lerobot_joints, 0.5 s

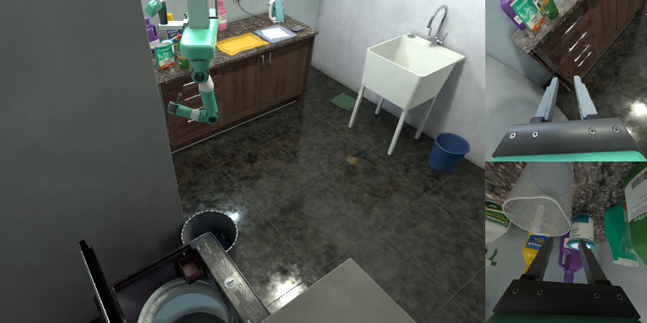R joints 84 60 46 -144 78 123, 210 -798 179, 63 -36 -69, 44 89 -7, 50. L joints 5 -16 130 -118 100 -93, 202 5 78, 11 -86 -49, -92 9 -37, 32. Torso joints 295. Base. Camera -236 1907 1406, 0 -72 -70, -100 0 0
{"right_j1.pos": 83.5, "right_j2.pos": 60.3, "right_j3.pos": 46.5, "right_j4.pos": -143.5, "right_j5.pos": 77.8, "right_j6.pos": 122.7, "right_grip.pos": 63, "left_j1.pos": 5.0, "left_j2.pos": -16.3, "left_j3.pos": 130.3, "left_j4.pos": -118.2, "left_j5.pos": 99.8, "left_j6.pos": -92.9, "left_grip.pos": 40, "t1.pos": 295.2, "forward.pos": 0.0, "left.pos": 0.0, "turn_left.pos": 0.0}

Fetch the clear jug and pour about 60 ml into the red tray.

{"right_j1.pos": 83.5, "right_j2.pos": 59.4, "right_j3.pos": 36.4, "right_j4.pos": -141.6, "right_j5.pos": 69.0, "right_j6.pos": 115.7, "right_grip.pos": 46, "left_j1.pos": 5.0, "left_j2.pos": -16.2, "left_j3.pos": 130.3, "left_j4.pos": -118.2, "left_j5.pos": 99.8, "left_j6.pos": -92.9, "left_grip.pos": 40, "t1.pos": 295.2, "forward.pos": 0.0, "left.pos": 0.0, "turn_left.pos": 0.0}
